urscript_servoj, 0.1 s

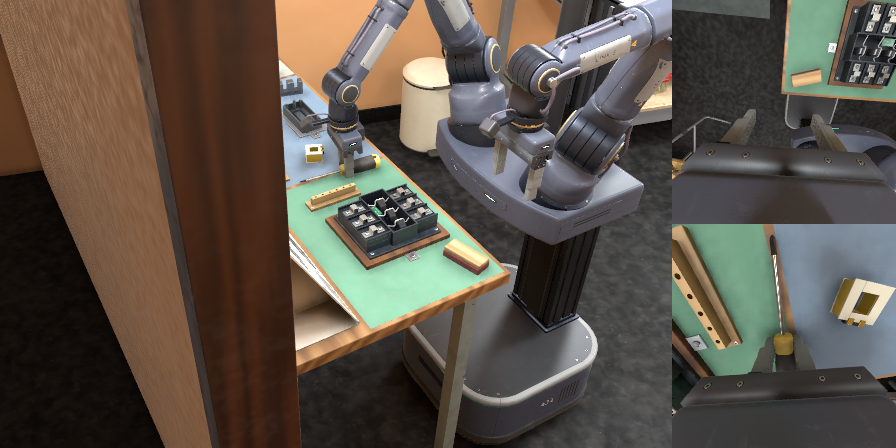R joints -32 40 -34 106 2 44 11, 435 -168 875, -6 1 -100, -14 -99 0, 26. L joints 24 -5 24 104 -18 82 3, 340 288 1103, 0 0 -100, 0 -100 0, 80. Torso joints 500. Base. Camera 1146 1092 1915, -36 -67 -64, -88 48 0
servoj([-0.5567, 0.6932, -0.5877, 1.8548, 0.0390, 0.7668, 0.1872]) # right
rq_move(194) # right
servoj([0.4148, -0.0947, 0.4229, 1.8123, -0.3138, 1.4260, 0.0537]) # left
rq_move(70) # left
set_torso([0.500])
set_base([0.000, 0.000, 0.0000])

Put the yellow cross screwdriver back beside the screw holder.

servoj([-0.5557, 0.6944, -0.5868, 1.8541, 0.0398, 0.7647, 0.1869]) # right
rq_move(150) # right
